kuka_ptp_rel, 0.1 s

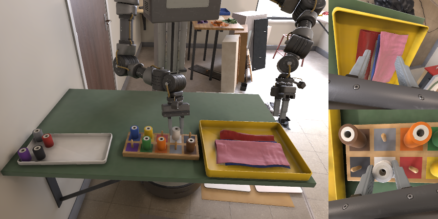R joints 9 11 -31 96 3 -82 37, 499 -171 66, 37 -6 -93, -14 -99 0, 35. L joints 71 40 -104 89 -37 -21 18, 598 252 138, 39 -20 -90, 84 -31 44, 50. Torso joints 945. Base. Camera 1175 -445 664, -79 26 -55, 30 95 1

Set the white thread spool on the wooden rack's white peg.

R: PTP_REL {A1 -0.01, A2 0.00, A3 -0.04, A4 -0.28, A5 0.02, A6 0.29, A7 0.02}
R: GRIP(32.6)
